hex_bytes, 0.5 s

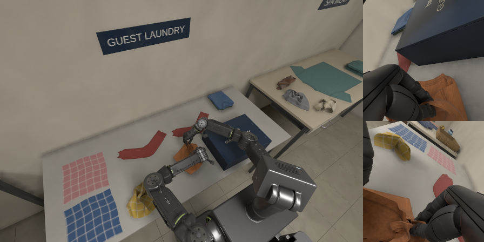R 91 1003 622, -1 99 -13, -96 -5 -29, 0, tips 16 32 106, 18 45 106, 6 39 106, -10 38 102, -23 40 92. L 175 1002 521, -8 100 -3, -31 -5 -95, 1, tips 14 -29 105, 18 -42 106, 3 -43 105, -11 -38 102, -24 -40 92. Base. Camera 1116, 4 77 64, 100 -5 0

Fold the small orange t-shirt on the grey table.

6F964D9EC7AC7CD71AFFF8008008008008008008008008008008008008008008008E06749F47727F38EBFFF800800800800800800800800800800800800800800800800800800
